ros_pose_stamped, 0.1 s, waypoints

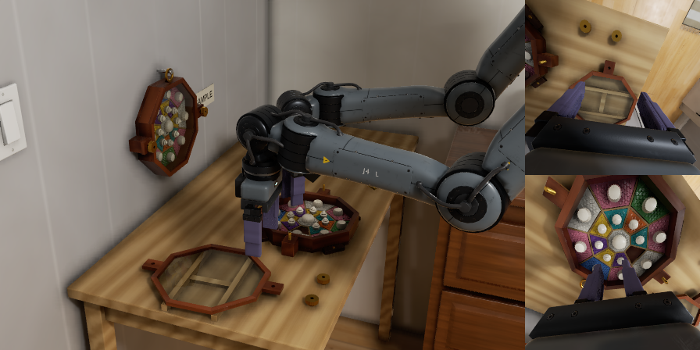R 576 -182 77, 0 0 -100, -70 72 0, 34. L 556 110 138, 0 0 -100, 0 100 0, 94. Base. Camera 258 1069 719, 27 -87 -42, -96 -30 0
right_pose: {position: {x: 0.5755, y: -0.1820, z: 0.0774}, orientation: {x: -0.375, y: 0.927, z: -0.001, w: 0.002}}
right_gripper: {position: 0.0344}
left_pose: {position: {x: 0.5562, y: 0.1096, z: 0.1384}, orientation: {x: 0.000, y: -1.000, z: 0.000, w: 0.000}}
left_gripper: {position: 0.0940}
base: {forward: 0.0000, left: 0.0000, turn_left: 0.000}

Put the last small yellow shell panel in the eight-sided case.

right_pose: {position: {x: 0.5323, y: -0.2584, z: 0.0774}, orientation: {x: -0.429, y: 0.903, z: 0.000, w: -0.002}}
left_pose: {position: {x: 0.5559, y: 0.1094, z: 0.1383}, orientation: {x: 0.000, y: -1.000, z: 0.000, w: 0.000}}
base: {forward: 0.0002, left: 0.0004, turn_left: 0.000}
